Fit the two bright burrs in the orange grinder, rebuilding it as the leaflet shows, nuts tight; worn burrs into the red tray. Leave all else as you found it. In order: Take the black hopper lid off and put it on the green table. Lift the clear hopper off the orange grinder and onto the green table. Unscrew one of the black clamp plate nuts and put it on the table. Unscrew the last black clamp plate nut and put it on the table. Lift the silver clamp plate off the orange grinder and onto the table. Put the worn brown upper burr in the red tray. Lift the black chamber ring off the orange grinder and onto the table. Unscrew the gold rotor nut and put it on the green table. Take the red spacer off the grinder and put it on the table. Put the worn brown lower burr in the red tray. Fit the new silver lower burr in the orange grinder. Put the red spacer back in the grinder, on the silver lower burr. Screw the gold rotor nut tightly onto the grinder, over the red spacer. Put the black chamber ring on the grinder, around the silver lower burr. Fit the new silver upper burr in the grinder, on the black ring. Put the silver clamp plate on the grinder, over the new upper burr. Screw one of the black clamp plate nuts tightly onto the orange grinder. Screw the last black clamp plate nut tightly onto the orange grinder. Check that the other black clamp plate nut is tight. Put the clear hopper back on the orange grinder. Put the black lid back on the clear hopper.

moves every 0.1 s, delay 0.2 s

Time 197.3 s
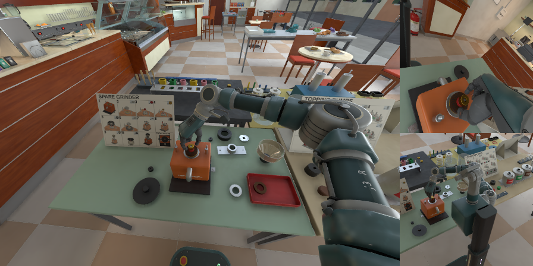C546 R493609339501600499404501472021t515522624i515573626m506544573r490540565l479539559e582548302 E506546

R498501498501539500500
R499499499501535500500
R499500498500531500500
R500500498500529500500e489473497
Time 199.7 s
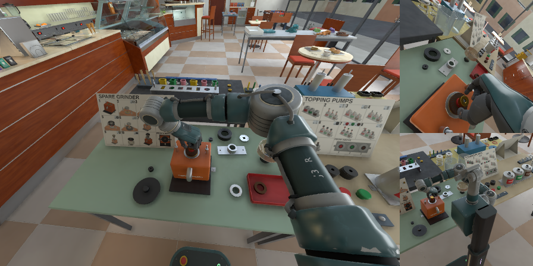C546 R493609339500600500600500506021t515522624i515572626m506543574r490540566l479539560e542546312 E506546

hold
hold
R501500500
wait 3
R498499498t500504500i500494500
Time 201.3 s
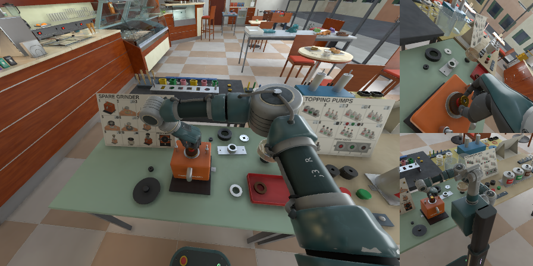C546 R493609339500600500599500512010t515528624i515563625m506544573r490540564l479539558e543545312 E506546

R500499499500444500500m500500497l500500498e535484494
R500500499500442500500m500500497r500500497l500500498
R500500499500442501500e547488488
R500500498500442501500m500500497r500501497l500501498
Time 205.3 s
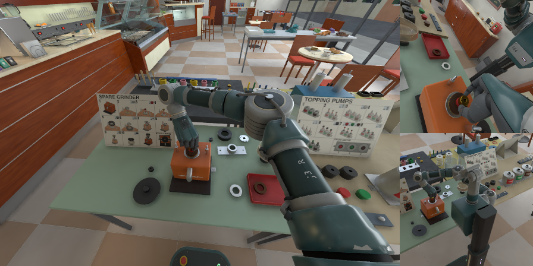C546 R493609339500600501534501406013t516527624i516566626m506545563r490543556l478542551e544551312 E506546

R500500498500558500500t499496500i499507499m500499506l500499503
R500500498500558500500i499505500m500500506r500498507l501498506e553505490
R499499498500558501500i499501500m500500506r500500504l500500503
R499500498500558501500m500500505r500500503l500500503
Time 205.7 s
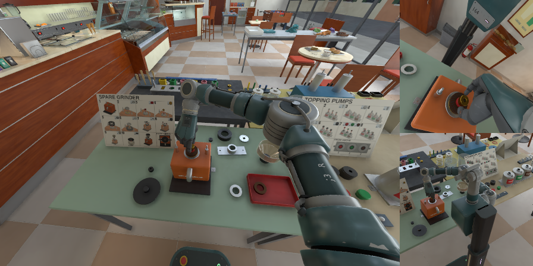C546 R493609339501600500455501411021t516523624i515573625m506544568r490541559l478541554e563554310 E506546

R499500499501558501500m500499504r500500502l500500502e549486479
R499500499501557500500m500500502r500500502
R499499498501551500500r500500502e527469483
R498500498501544501500m500500501r500500502l501500501
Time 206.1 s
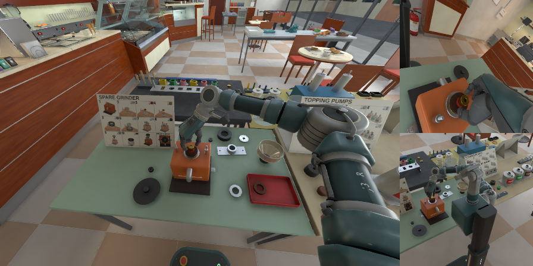C546 R493609339501600500404501472021t515522624i515573625m506543573r490541563l478540558e581548302 E506546

R498500498501539500500e503458490
R499501498500534500500r500499501l500499501
R500499498500530500500l500499501
R500500498500529500500e490472496
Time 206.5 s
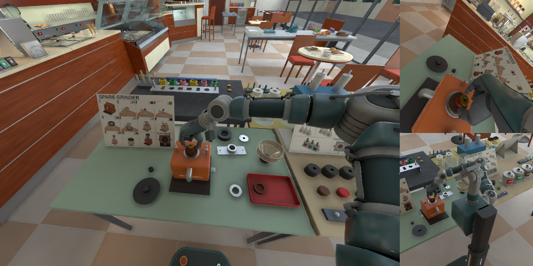C546 R493609339501600500405501532021t515522624i515573625m506543574r490541566l479540559e584532298 E506546

R499500498500529500500e496493500
R498501498500533500500e504519505
R498500499500539500500e503536510
R499499501501545499500e492531514
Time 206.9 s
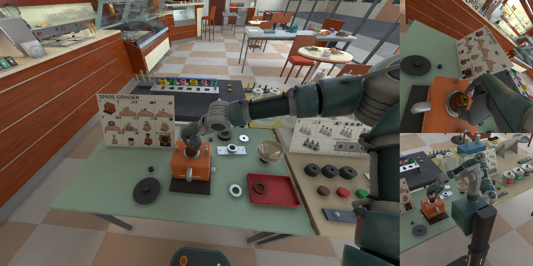C546 R493609339500600500426500567021t515522624i515573625m506543574r490540566l478539560e582529298 E506546

R499499501501551499500
R498499499501556499500e458505520
R498500499501558499500e452500519
R498500499500559499500
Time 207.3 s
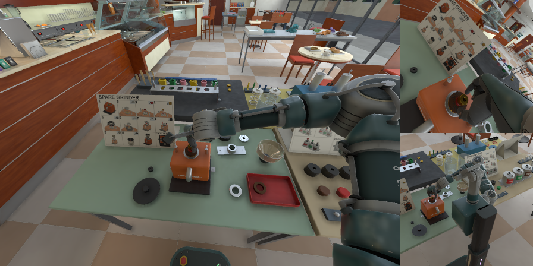C546 R493609339499600500482500598021t515522624i515573625m506543574r490540566l478539560e574537304 E506546

R499500499500559499500e446502514
R499500498499559498500e451502510
R499499498499558498500e452503507
R499500498499555499500e462505504
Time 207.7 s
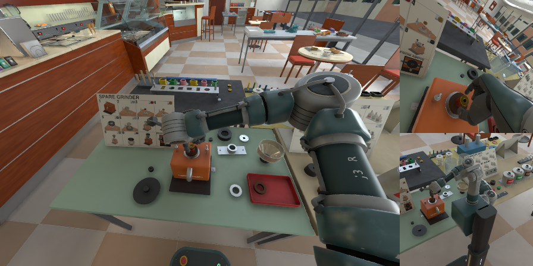C546 R493609339499600501560500580021t515522624i515573625m506543574r490540566l478539560e554537310 E506546

R499499499500545499500e475515504
R499500498500533499500e487525504
R499500498499521499500
R499500499499512500500
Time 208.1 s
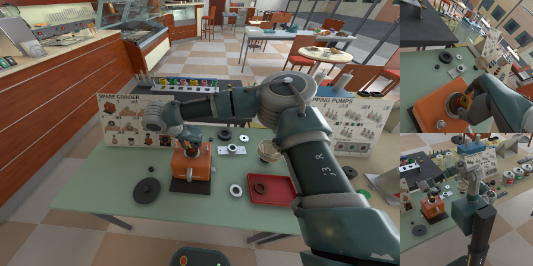C546 R493609339500600501598500522021t515522624i515573625m506543574r490540566l478539560e544543312 E506546

R499499499500506500500
hold
hold
hold
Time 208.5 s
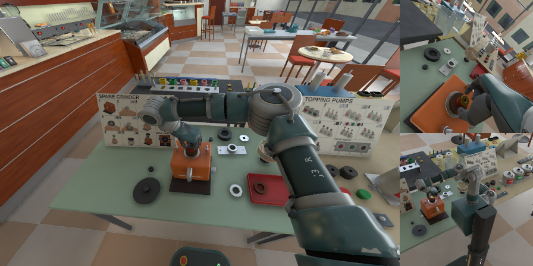C546 R493608339500600500600500506021t515522624i515573625m506543574r490540566l478539560e542545312 E506546

Rt499505500i500494500
Rt500510500i501489500
Rt500510500i501488500
Rt500501500i500497500
Rt500504499i500495498m500500499r500500499l500500499
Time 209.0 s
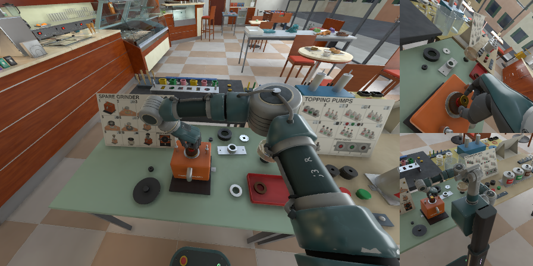C546 R493608339500600500600500506011t515528624i515565626m506543574r490540566l478539560e542545312 E506546

Rt501511497i502488496m500500497r500500497l501500497
Rt502517495i503484494
R499500499500499500500m500500497r500500497
R500500499500491500500t501517495i502483495m500500497r500500497l501501497
R500499499500480500500m500500497e507490499
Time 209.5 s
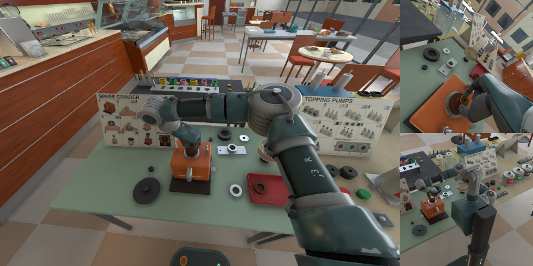C546 R493608339500600500600500506009t515529624i516564625m507543572r490540563l479539557e542545312 E506546

R500500499500465500500m500500497r500500497
R500500499500452500500m500500497r500500497l500500498e524481496
R500500499500445501500
R500500499500443501500m500500497r500501497l500500498e539485492
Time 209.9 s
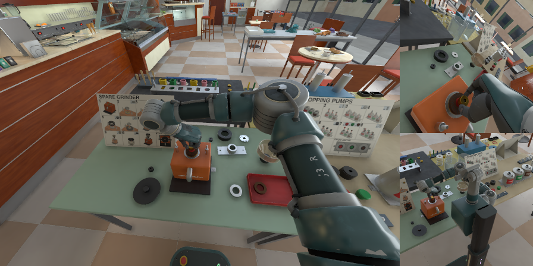C546 R493609339500600500592500540009t515529624i515563625m507544568r490540560l479540554e548540311 E506546

R500500499500442500500
R500501498500442500500e550491486
R500501498500442501500m500501498r499501499l500501499
R500500498499442501500e551501481
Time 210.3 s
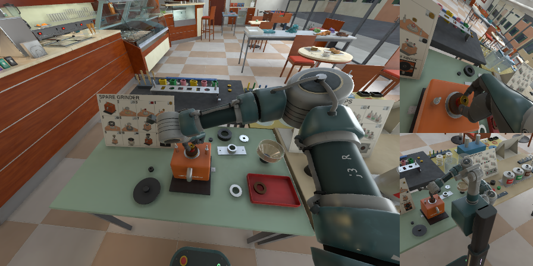C546 R493609339501600500534500594009t516529624i515563625m507544565r490541557l479540552e565535307 E506546

R500501498499445501500
R500501498499449501500i503483494m500501499r500502499l500501499e534500483
R500501498499454501500
R500501499500460501500
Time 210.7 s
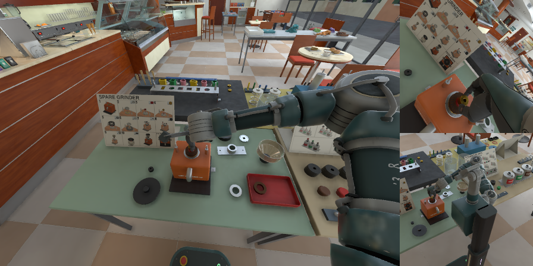C546 R493609339501600500457500590009t516530624i515564625m507545563r490541557l478541551e582535300 E506546

R500501499500465501500
R500501499499467501500
R499500499499466500500e506531503
R498500499499465500500e504550506
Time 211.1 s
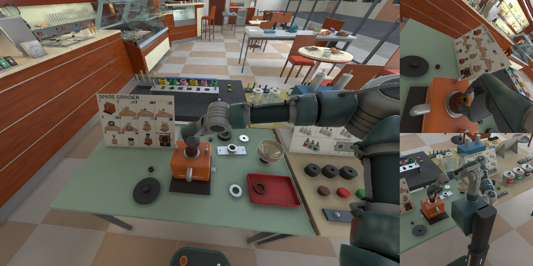C546 R493609339501600501415500553009t515531624i515565625m507545563r490543556l478542551e586536297 E506546

R498500499499463501500e499557507
R499500499499457501500e485553511
R499500499500449500500
R498500499500444500500
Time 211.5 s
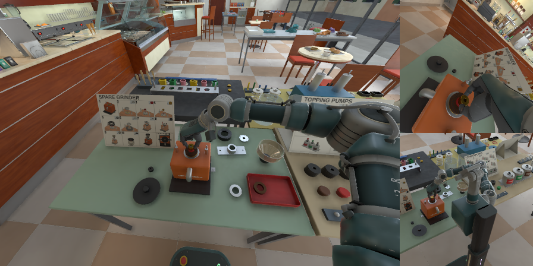C546 R493609339500600500400500506009t515531624i515565625m507545563r490543556l478542551e585556300 E506546

R498500499500442500500
R499500499500441500500e448499519
R499499499500441500500e445490517
R499499499500442499500
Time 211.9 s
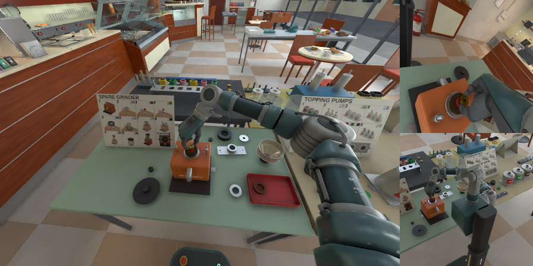C546 R493609339500600500425500434009t514530624i515564625m507545563r490543556l478542551e568562308 E506546

R499500499501442499500e445485511
R499500499501442499500
R500500499501442499500
R500500499501449499500
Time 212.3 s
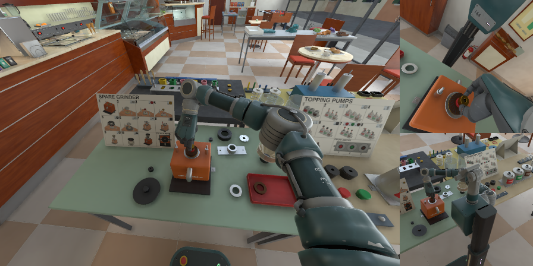C546 R493609338499600500498500400010t514530624i515564625m507545563r490543556l478542551e548557312 E506546

R500500499501459498500e477472499
R500500499501471498500
R500500499501482499500e491487499
R501500500501491500500
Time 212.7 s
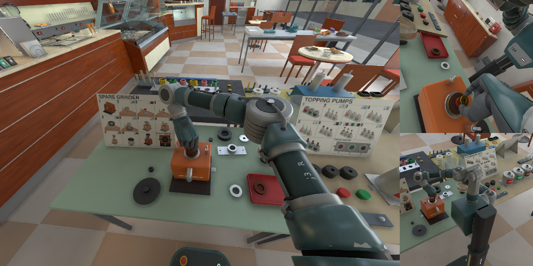C546 R493609338500600499560500420010t515529624i516563625m507545563r490543556l478542551e539549312 E506546

hold
R500500499501499499500
hold
hold
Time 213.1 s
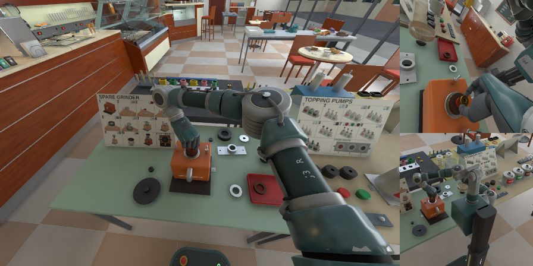C546 R493609338500600499569500427010t515530624i516563625m507545563r490543556l478542551e538547312 E506546

R500499499
R500497499
R500495499
R500494499
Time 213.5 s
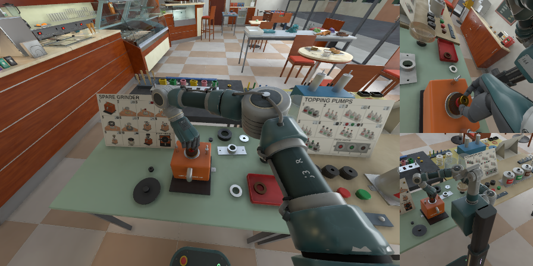C546 R493609338500600500569500428010t515530624i516563625m507545563r490543556l478542551e538547312 E506546

R500495499e500496499
Re499496499
hold
hold
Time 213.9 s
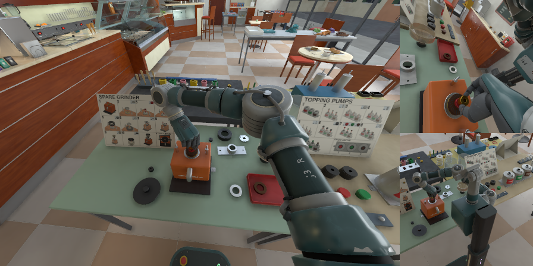C546 R493607338500600500569500428010t514530624i516563625m507545563r490543556l478542551e538545312 E506546

R500498499
R500491499e498492499
R500482500500501500500e496483498
R500478502500505500500e497480496
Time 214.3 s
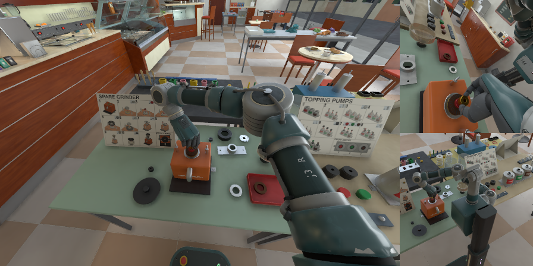C546 R493606339500600500569500428010t514530624i516563625m507545563r490543556l478542551e538545312 E506546

R500480506500511500500t503517495e494485497
R501493514500523500500e494500499
R501505521501535500500e495519503
R502515524500544500500e501537504
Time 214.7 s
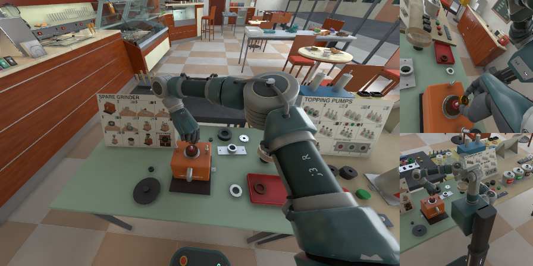C546 R493598341500600500561500421010t515530624i516563625m507545563r490543556l478542551e536538311 E506546

R502517523500548500500
R503518521500550500500
R503517520501550500500
R503516518501549500500
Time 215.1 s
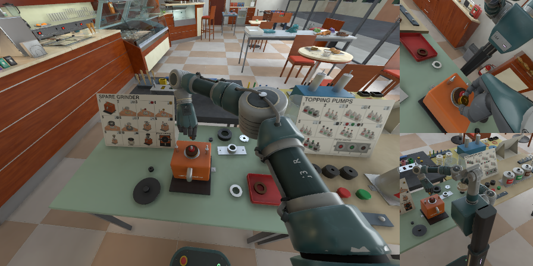C546 R494604350500600499503499400010t515530624i516563625m507545563r490543556l478542551e538551312 E506546

R502515518501549500500e533509499
R501515518501550500500e537506498
R501516518501550500500e540506496
R501518518501550501500e542506493
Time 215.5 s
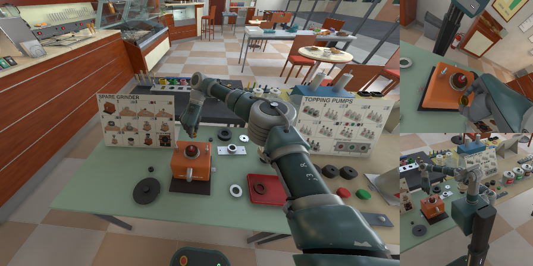C546 R495611359501600500437500422010t515530624i516563625m507545563r490543556l478542551e550555312 E506546

R501519517501550501500
R501519517501550500500
R501521517501549500500e527498493
R501521519501549500500e517488496
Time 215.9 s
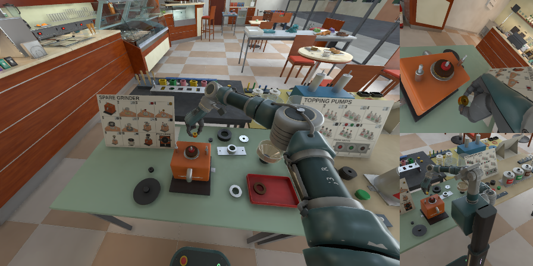C546 R496620367500600499402500481010t516530624i515563625m507545563r490543556l478542551e565558309 E506546

R501521519501549500500e505479498
R500519517502545500500e491471502
R499520514501540500500
R500517514501535499500
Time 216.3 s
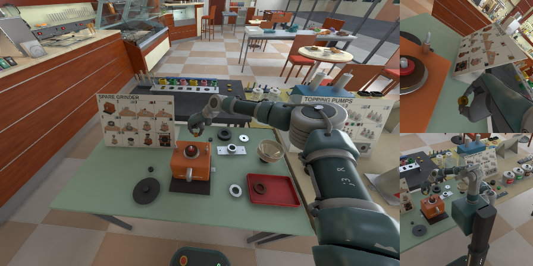C546 R497628375500600499413501549010t516530624i515563625m507545563r490543556l478542551e568550308 E506546

R500515512501528499500
R501513511501523499500
R502512510501521499500e463491503
R501512510501521499500e473503503
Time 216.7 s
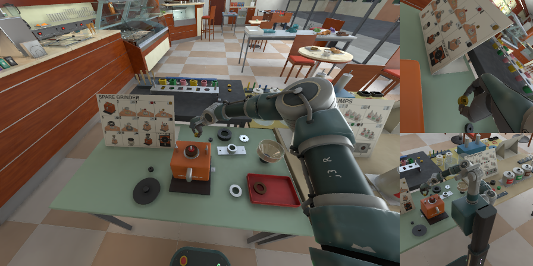C546 R498635381500600499443501582010t516530624i515563625m507545563r490543556l478542551e553539310 E506546

R500518511501522499500e482518504
R500528512501523500500e485533506
R500530510501518500500e491536504
R499525505500510500500e499532504
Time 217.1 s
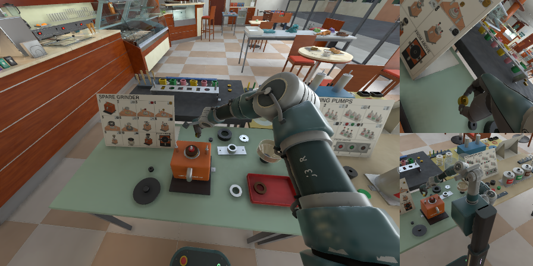C546 R499642386500600500470500595010t516530624i515563625m507545563r490543556l478542551e544544312 E506546

R500514501e503522501
R500505499e503511500
hold
hold
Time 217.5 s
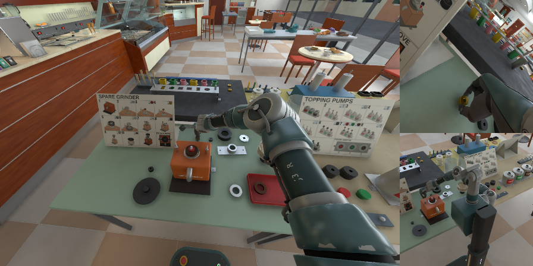C546 R499651388500600499483501598010t516530624i515563625m507545563r490543556l478542551e544553312 E506546

hold
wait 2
R499499497
hold
R499499498
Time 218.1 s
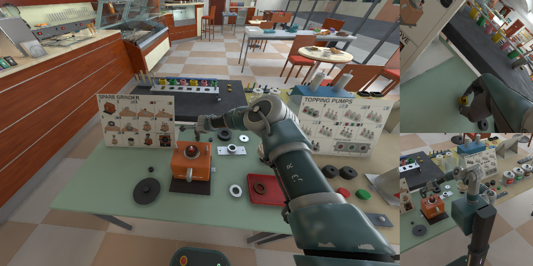C546 R499651388500600500483500598010t516530624i515563625m507545563r490543556l478542551e544552312 E506546

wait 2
R499500498
R499501498
R499502498
R499503499t501517495e504510500
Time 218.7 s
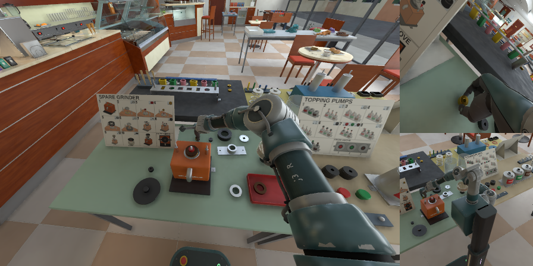C546 R499651388500600500483500598010t516530624i515563625m507545563r490543556l478542551e544553312 E506546

R499503499
R500503499
R500499498
hold
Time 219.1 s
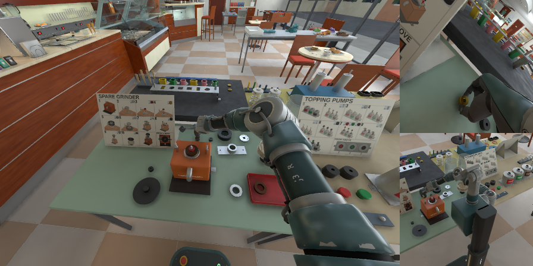C546 R499651388500600500483500598010t516530624i516563625m507545563r490543556l478542551e545554312 E506546

hold
R499500499
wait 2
R499500499500501500500t501514496i502487496
Rt500505499i501495499e502505499
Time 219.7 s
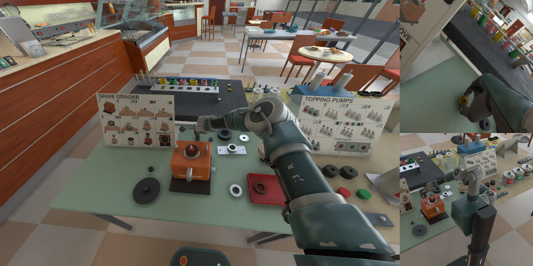C546 R499651388500600500483500598010t515530624i516563625m507545563r490543556l478542551e545554312 E506546

Rt500499500i500501500e505509500
R500499498t500499500i500501500
R500496498500499500500t500498500i500502500e508504501
R499491499t500498500i500502500e508501501
